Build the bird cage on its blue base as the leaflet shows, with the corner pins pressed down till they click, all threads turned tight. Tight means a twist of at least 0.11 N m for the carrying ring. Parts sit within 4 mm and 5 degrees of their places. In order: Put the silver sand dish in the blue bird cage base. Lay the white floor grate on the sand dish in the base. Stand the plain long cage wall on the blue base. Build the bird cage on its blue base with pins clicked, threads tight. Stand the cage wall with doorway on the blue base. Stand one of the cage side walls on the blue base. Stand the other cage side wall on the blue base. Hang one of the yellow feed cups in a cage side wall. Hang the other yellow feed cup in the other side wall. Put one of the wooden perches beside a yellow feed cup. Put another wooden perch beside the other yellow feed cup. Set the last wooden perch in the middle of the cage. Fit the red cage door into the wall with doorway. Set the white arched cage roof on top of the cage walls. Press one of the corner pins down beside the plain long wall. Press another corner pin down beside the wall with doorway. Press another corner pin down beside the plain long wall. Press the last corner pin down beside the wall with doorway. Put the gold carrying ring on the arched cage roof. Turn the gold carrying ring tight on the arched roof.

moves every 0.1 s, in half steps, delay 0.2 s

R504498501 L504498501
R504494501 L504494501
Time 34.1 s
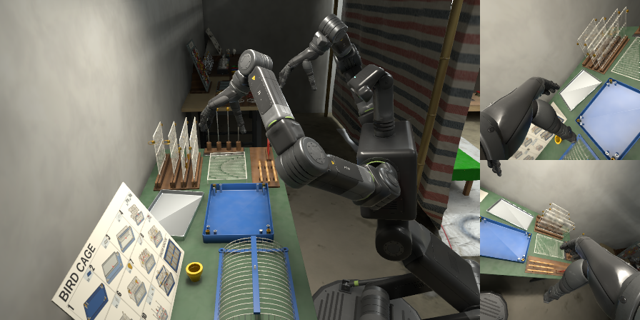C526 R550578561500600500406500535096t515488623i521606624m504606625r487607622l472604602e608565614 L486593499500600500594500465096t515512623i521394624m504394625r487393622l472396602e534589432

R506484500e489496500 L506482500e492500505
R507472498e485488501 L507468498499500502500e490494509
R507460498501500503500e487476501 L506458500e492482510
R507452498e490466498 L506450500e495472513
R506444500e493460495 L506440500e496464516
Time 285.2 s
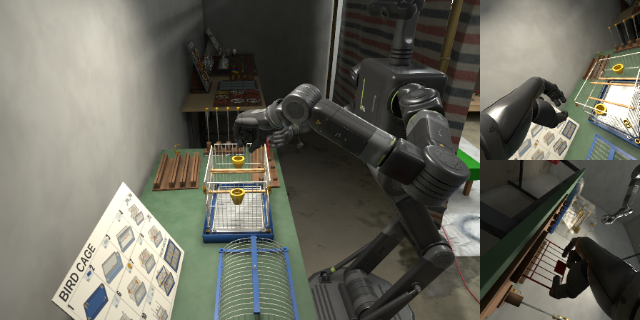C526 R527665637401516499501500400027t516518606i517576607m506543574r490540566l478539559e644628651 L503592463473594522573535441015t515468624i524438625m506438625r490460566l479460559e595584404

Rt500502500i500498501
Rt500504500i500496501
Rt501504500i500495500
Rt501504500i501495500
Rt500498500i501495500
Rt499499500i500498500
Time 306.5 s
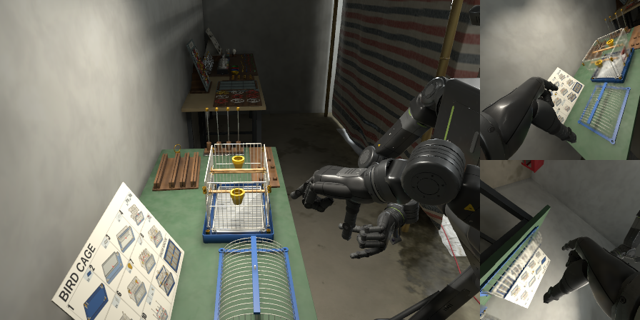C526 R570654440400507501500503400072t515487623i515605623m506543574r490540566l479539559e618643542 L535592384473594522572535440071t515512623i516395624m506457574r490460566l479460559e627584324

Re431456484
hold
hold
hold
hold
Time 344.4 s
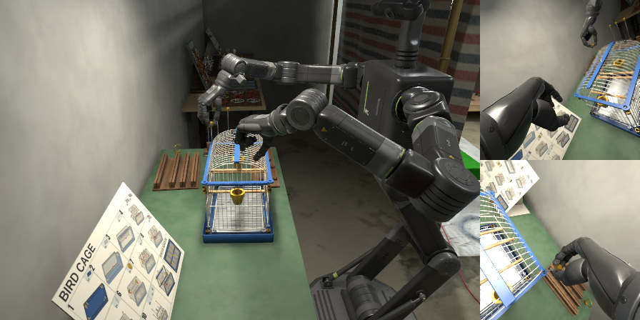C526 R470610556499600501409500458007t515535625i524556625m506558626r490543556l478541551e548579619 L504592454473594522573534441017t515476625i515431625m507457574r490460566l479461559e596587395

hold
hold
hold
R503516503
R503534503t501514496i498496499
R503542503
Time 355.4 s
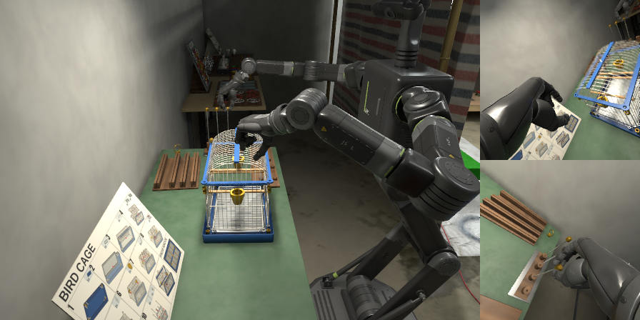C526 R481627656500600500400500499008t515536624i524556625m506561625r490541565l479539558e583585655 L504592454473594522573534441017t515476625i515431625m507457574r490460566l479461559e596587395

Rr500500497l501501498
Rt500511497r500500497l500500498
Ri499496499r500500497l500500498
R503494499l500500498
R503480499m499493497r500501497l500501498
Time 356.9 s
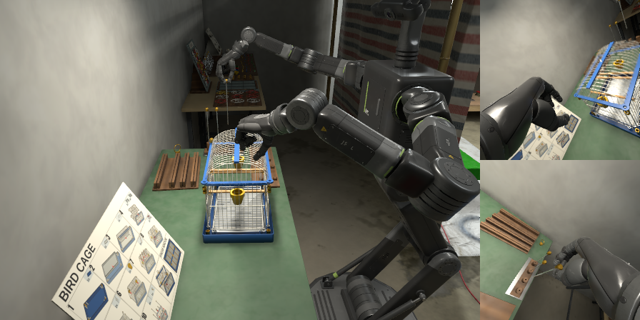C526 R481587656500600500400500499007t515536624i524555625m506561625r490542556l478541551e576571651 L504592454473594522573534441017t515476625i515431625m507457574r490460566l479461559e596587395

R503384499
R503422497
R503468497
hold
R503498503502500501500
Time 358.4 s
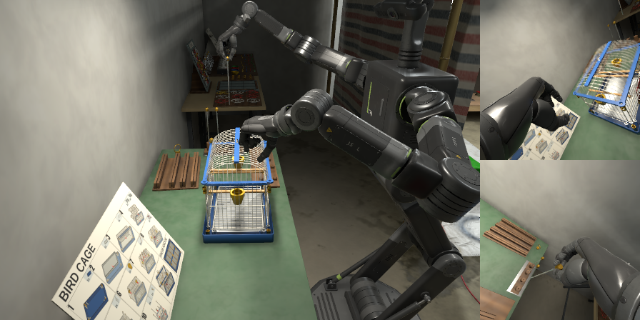C526 R488567651500600500400500499007t515536624i523555625m506561625r490543556l478541551e578559639 L510592449474594521573534441017t515476625i515431625m507457574r490460566l479461559e604586389

B453539500
B451540499
B453539499
B456537500
B460534500
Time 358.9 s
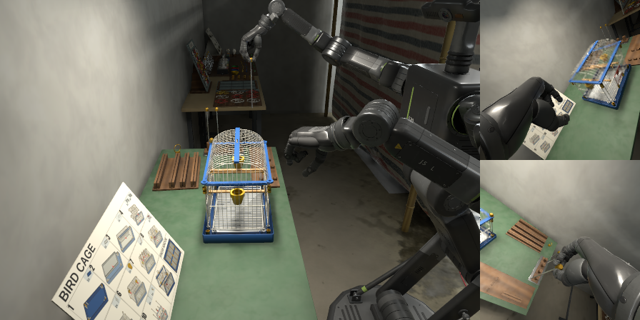C526 R515566629499600500400499499007t514536624i523555625m506561625r490543556l478541551e603558618 L537592427473594522573534441017t515476625i515431625m507457574r490460566l479461559e628587369

B466529500
B474522500
B483513500
hold
hold
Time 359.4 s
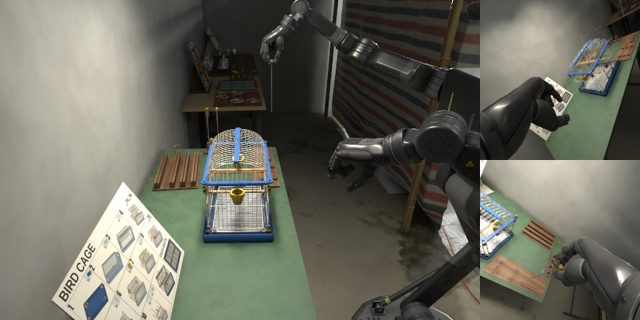C526 R533565614499600501400499499007t514536624i523555625m506561626r490543556l478541551e619558604 L554592413473594522573535441017t515476625i515431625m507457574r490460566l479461559e645587355

hold
hold
R507492494500500500500
hold
hold
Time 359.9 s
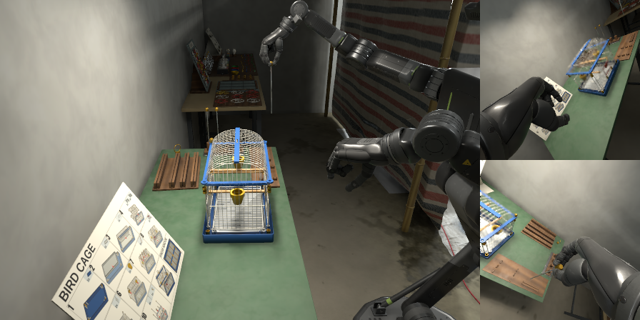C526 R531567616500600500400500499007t514537624i523555625m506561626r490543556l478541551e620558604 L552592415474594522573534441017t515476625i515431625m507457574r490460566l479461559e645587355

hold
hold
R489500461498516499500
R480498419496530499500
R474496391494538498500
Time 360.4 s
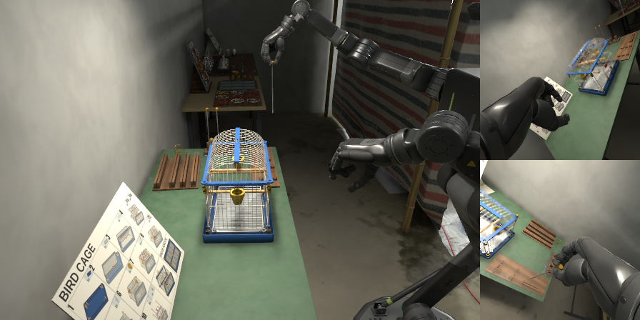C526 R531566614500600500400500503007t514536624i523555625m506561625r490543556l478541551e619559604 L553592414473594522573534441017t515476625i515431625m507457574r490460566l479461559e645587355

R472496389494540498500t500512496m500490495
R474498391494540498500t500514495i499496499m500489495
R473500393494540498500t501516494
R474498396494540498500e458480443
R474502396494540498500i499496498e460480437
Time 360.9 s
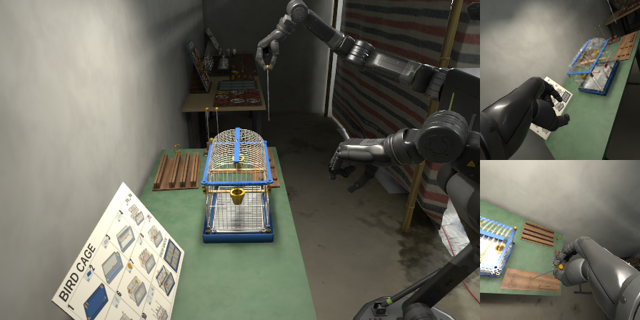C526 R523566587501600495407503535006t514537624i523555625m506561625r490543556l478541551e611558596 L553592414473594522573534441017t515476625i515431625m507457574r490460566l479461559e645586355

R479518415496534500500
R485536439496524500500
R494530470498512499500
R499514491t500510497i500498500m500491496r500501499l500501499
R503500503
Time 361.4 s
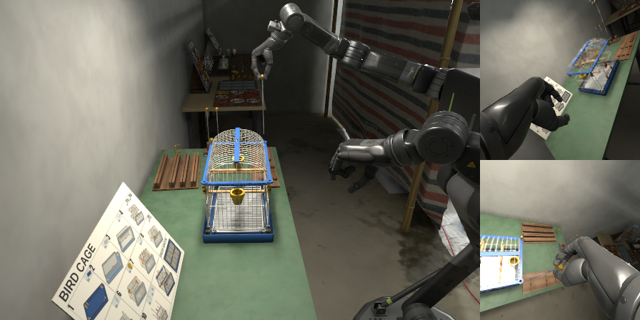C526 R518572568500600491418505557006t515537624i523555625m506561625r490543556l478541551e604558586 L553592414473594522573534441017t515476625i515431625m507457574r490460566l479461559e645586355

hold
hold
hold
hold
hold
hold
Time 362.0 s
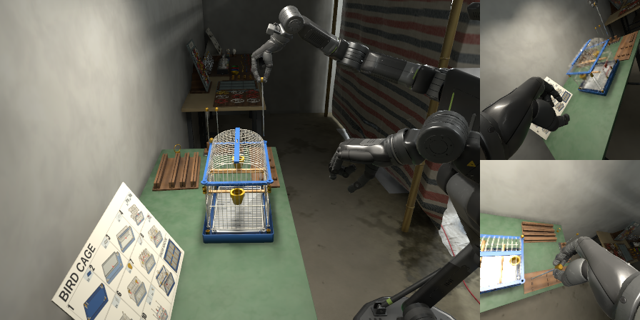C526 R518572568500600491418505557007t514536624i524555625m507561625r490543556l478542550e604558586 L553592414473594522573534441017t515476625i515431625m507457574r490460566l479461559e645586355

hold
hold
R503498503
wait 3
R506498485501502503500
R510498468
R512498458503502503500
R511498459503500503500
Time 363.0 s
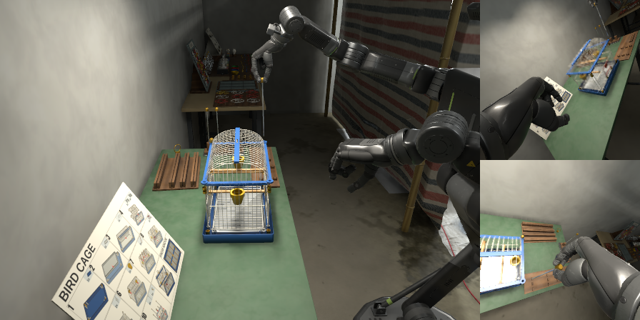C526 R519572565499600492418504558007t514536624i524555625m507561625r490543556l478542550e603558586 L553592414473594522573534441017t515476625i515431625m507457574r490460566l479461559e645586355

R509500467503500503500
R506500479
R504504491
R503510497
R504516501
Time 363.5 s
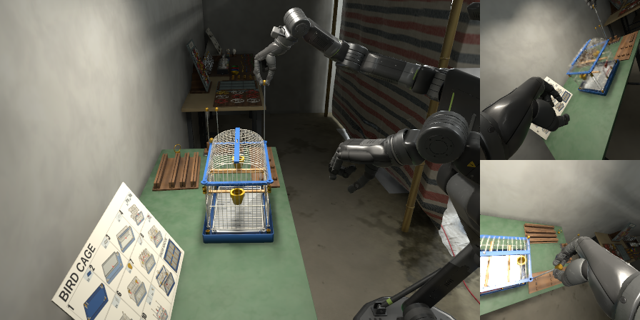C526 R520572558497600494419501558007t514536624i524555625m507561625r490543556l478542550e602559584 L553592414473594522573534441017t515476625i515431625m507457574r490460566l479461559e645586355

R503516503
hold
Rt501511496
hold
hold
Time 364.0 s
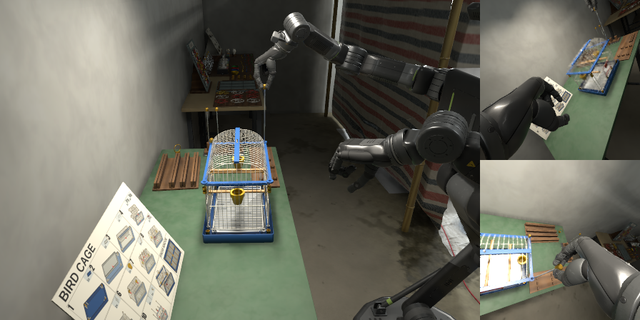C526 R520576558497600494419501558007t515536624i524555625m507561625r490543556l478542550e602561585 L553592414473594522573534441017t515476625i515431625m507457574r490460566l479461559e645586355

R502508501
R502520501
R502526501
R503524499502500501500
R502516488506500500500
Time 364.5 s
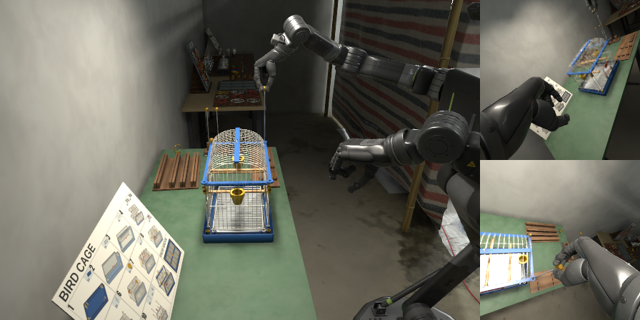C526 R520579558497600494419501558007t515536624i524555625m507561625r490543556l478542550e603563586 L553592414473594522573534441017t515476625i515431625m507457574r490460566l479461559e645586355

R502508477513500501500
R502508479e492494486
R504516491
hold
R502506505
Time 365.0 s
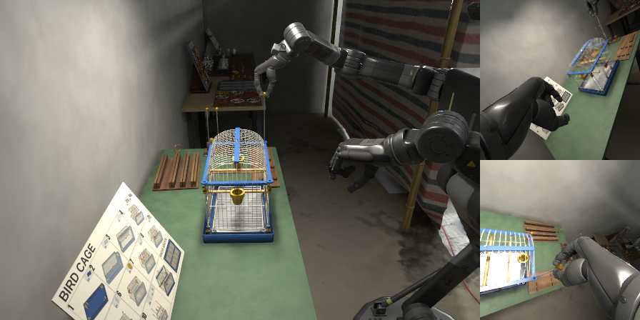C526 R520583554497600500419497558007t515536624i524555625m507561625r490543556l478542550e602563584 L553592414473594522573534441017t515476625i515431625m507457574r490460566l479461559e645586355

hold
hold
Rm499490495
hold
hold
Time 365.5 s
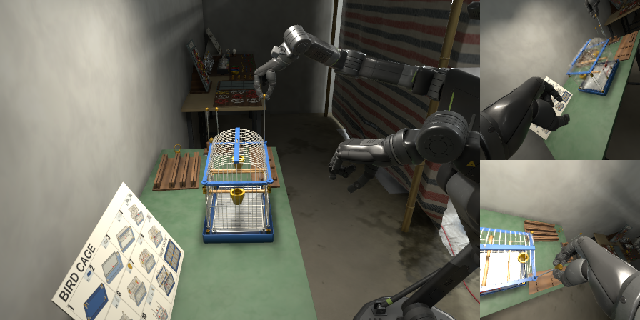C526 R520584555497600500419498558007t515536624i524555625m507561625r490543556l478542550e602564585 L553592414473594522573534441017t515476625i515431625m507457574r490460566l479461559e645586355

hold
R503510503500514500500
R502522505499526497500
R500534504499532497500
R500542504499530497500
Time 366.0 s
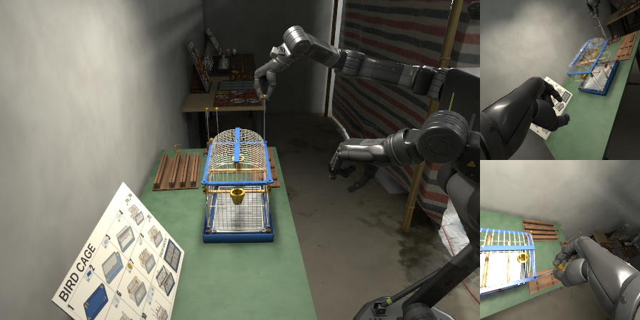C526 R520586555498600500424498565007t515536624i524555625m506560625r490543556l478542550e601564583 L553592414473594522573534441017t515476625i515431625m507457574r490460566l479461559e645586355

R501560503500520500500
R503578503
R503592503500502500500e505542515
R502588505
R503558503
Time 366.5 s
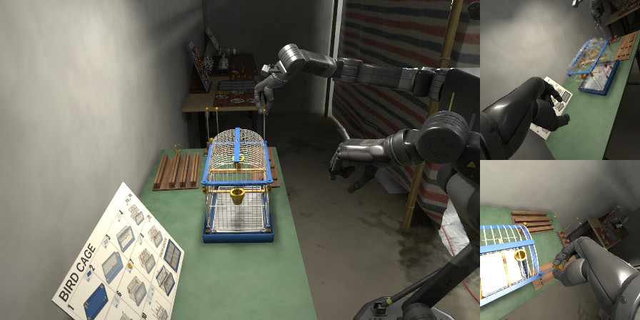C526 R519603555498600500434499575007t515536624i524555625m506560625r490543556l478542550e600572583 L553592414473594522573534441017t515476625i515431625m507457574r490460566l479461559e645586355

hold
hold
hold
hold
hold
hold
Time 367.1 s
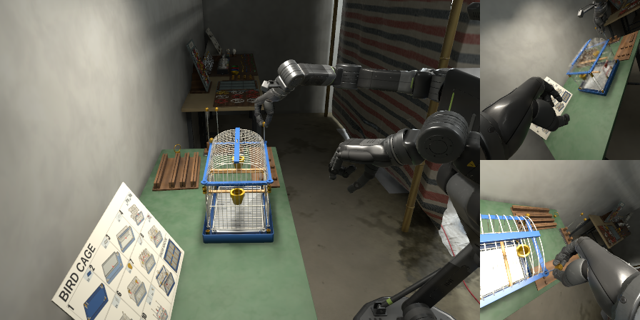C526 R519610555498600500434499575007t515536624i524555625m506560625r490543556l478542550e600575584 L553592414473594522573534441017t515476625i515431625m507457574r490460566l479461559e645586355

R502516501
R503534499
R502542501
R501538503
R503534503
R504536501
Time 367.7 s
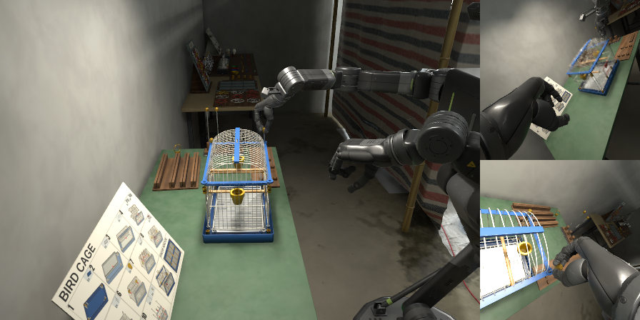C526 R519617555498600500434499575007t515536624i524555625m506560625r490543556l478542550e600579584 L553592414473594522573534441017t515476625i515431625m507457574r490460566l479461559e645586355

R504534501
R502534501
R502520501
hold
Rt498513496
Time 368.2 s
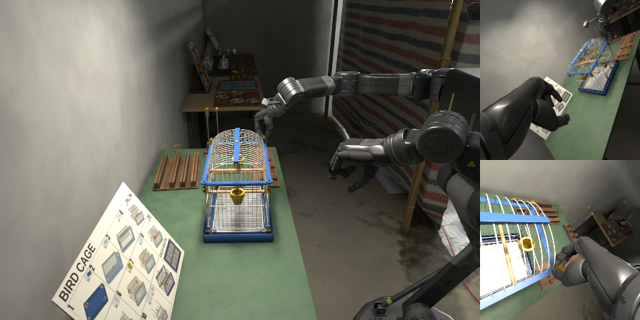C526 R519625555498600500434499575007t516536624i523555625m506560625r490543556l478542550e601583584 L553592414473594522573534441017t515476625i515431625m507457574r490460566l479461559e645586355

Rt498515495i499496498
Rt498517494m499490495
hold
Rt498516494
R502508501i500495498
R502516501
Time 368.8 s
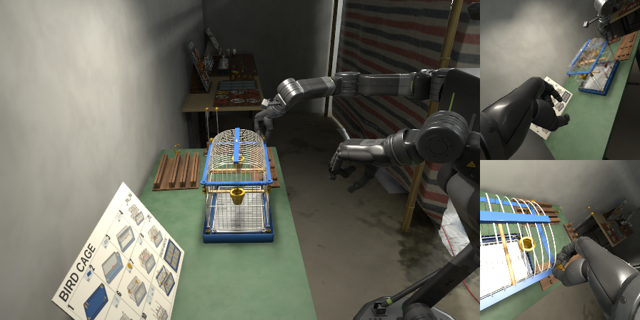C526 R519625555498600500434499575006t516537624i523556625m505560624r490543556l478542550e601583584 L553592414473594522573534441017t515476625i515431625m507457574r490460566l479461559e645587355

R503520499i500496499
Ri499494498
R502512501
R502504501
R502496501 L499498502
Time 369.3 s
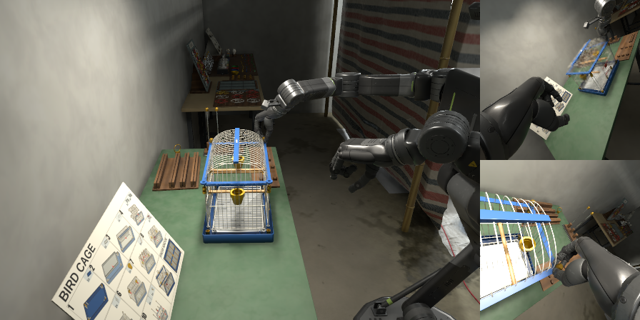C526 R519626555497600500434498575006t516537624i524557625m505560624r490543556l478542550e601584584 L554592414473594522573534441017t515476625i515431625m507457574r490460566l479461559e645587355

R502490501
R502486501t496515494e501486503
hold
hold
hold
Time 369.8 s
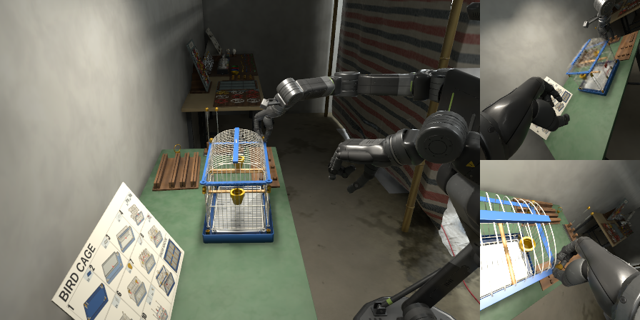C526 R519625555498600500434499575007t516537624i524556625m505560624r490543556l478542550e601582584 L553592414473594522573534441017t515476625i515431625m507457574r490460566l479461559e645586355

hold
hold
R502478501
R504456501
R504434501
R504426501
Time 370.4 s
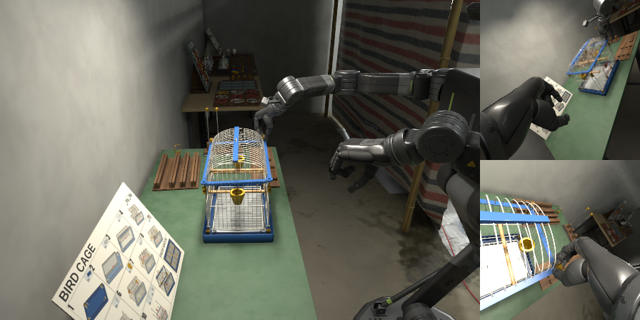C526 R519621555498600500434499575007t515537624i524556625m505560624r490543556l478542550e600580584 L553592414473594522573534441017t515476625i515431625m507457574r490460566l479461559e645586355

R504416501
R503414503i499498500m501488495
R503412503t498512496i499500500m501489496
R501418503t498510497i500501500m500490496e496456488
R501460503m499491496e498474493
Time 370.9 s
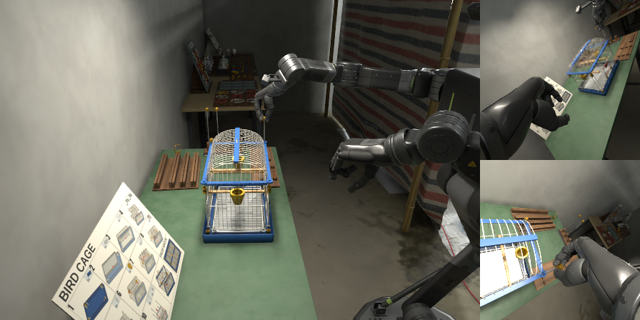C526 R519603555498600500434499575005t513537623i524554625m506561625r490543556l478542550e600574583 L553592414473594522573534441017t515476625i515431625m507457574r490460566l479461559e645586355

R501510503t500511497m499490496
R503568503
R503590503
R503570503
R503530503
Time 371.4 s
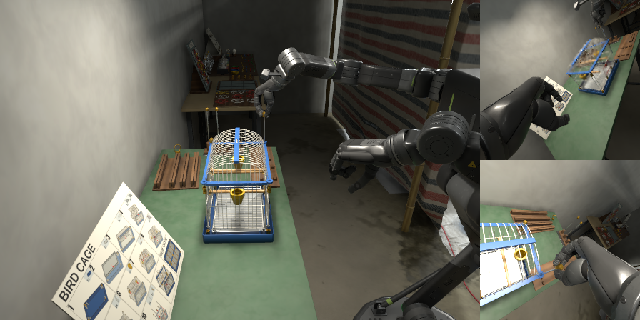C526 R519606555499600500434499575007t513537624i524555624m506562625r490543556l478542550e600574583 L553592414473594522573534441017t515476625i515431625m507457574r490460566l479461559e645587355

Rt501511496i499498500m500489495
Rt501510496i499499500
hold
hold
hold
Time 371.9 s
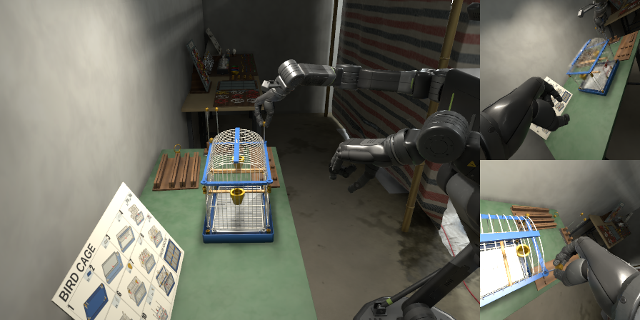C526 R519610555498600500434499575007t513537624i523555625m506561625r490543556l478542550e600576584 L553592414473594522573534441017t515476625i515431625m507457574r490460566l479461559e645587355

hold
R501516498
R500532496
R501542498
R502538501
R504536501e503512503
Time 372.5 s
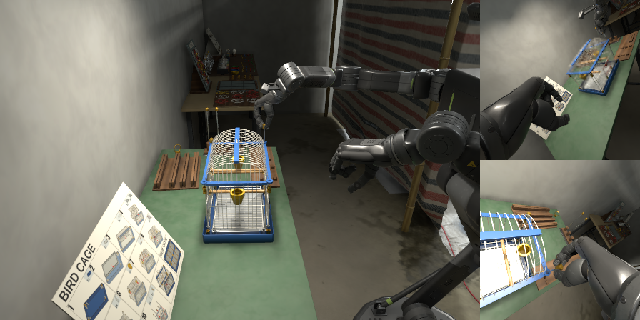C526 R519615555499600500434499575007t513536624i523555625m506561625r490543556l478542550e600579583 L553592414473594522573534441017t515476625i515431625m507457574r490460566l479461559e645587355

R502534501
R501534503
R501534503
R502522501
Rt501513496i500498500
